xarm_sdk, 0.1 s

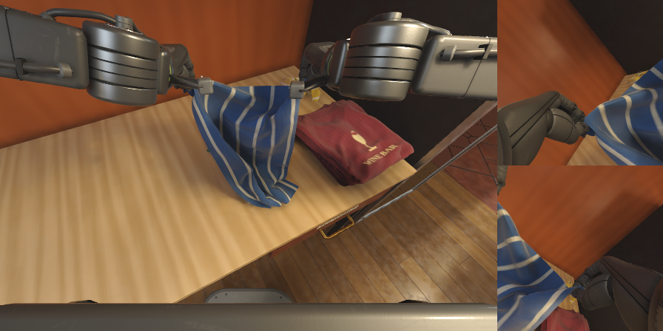R 497 -115 1130, 39 0 -92, 92 11 38, 0, tips 14 39 102, 18 50 106, 6 45 104, -11 42 102, -23 43 92. L 496 121 1129, 38 0 -92, -92 -1 -38, 0, tips 14 -38 102, 19 -48 106, 7 -43 104, -11 -40 102, -23 -42 92. Base. Head 0 54. Camera 126 0 1373, 58 0 -81, 0 -100 0
right.set_servo_cartesian([497.2, -114.7, 1130.0, 157.4, 2.2, 95.7])
right.set_gripper_position(0)
right.move_thumb(14.4, 38.6, 102.0)
right.move_index(17.8, 49.8, 105.9)
right.move_middle(5.6, 44.6, 103.6)
right.move_ring(-10.7, 41.6, 102.2)
right.move_little(-22.8, 42.8, 92.1)
left.set_servo_cartesian([495.9, 120.7, 1129.0, -157.5, -0.2, -89.5])
left.set_gripper_position(0)
left.move_thumb(14.4, -38.2, 102.4)
left.move_index(19.1, -48.4, 105.9)
left.move_middle(6.7, -43.1, 104.2)
left.move_ring(-10.6, -40.1, 102.4)
left.move_little(-22.9, -41.9, 92.2)
base.move(0.0, 0.0, 0.0)
head.move(0.0, 54.4)

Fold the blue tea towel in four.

right.set_servo_cartesian([496.8, -114.9, 1131.8, 157.2, 2.4, 95.4])
right.move_thumb(18.9, 70.9, 78.0)
right.move_index(16.4, 23.7, 92.5)
right.move_middle(4.4, 35.5, 98.6)
right.move_ring(-10.7, 42.1, 102.2)
right.move_little(-22.6, 42.8, 92.1)
left.set_servo_cartesian([496.3, 120.1, 1131.3, -157.2, -0.4, -90.0])
left.move_thumb(19.0, -72.1, 77.7)
left.move_index(15.6, -22.9, 92.6)
left.move_middle(4.3, -34.0, 98.9)
left.move_ring(-10.6, -40.0, 102.4)
head.move(-0.1, 54.4)
